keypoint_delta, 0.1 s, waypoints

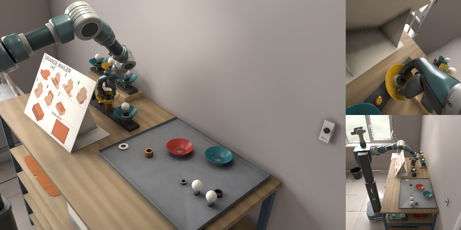R -280 690 1302, 0 100 0, -87 0 49, 38, tips 15 20 124, 24 73 125, 6 73 125, -10 41 65, -21 39 59. Base. Camera 787, 2 52 86, 100 -3 0

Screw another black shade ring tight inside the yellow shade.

R500501502501500535496500461t500500500i500501500m500501500r500500500l500500498 B500500500
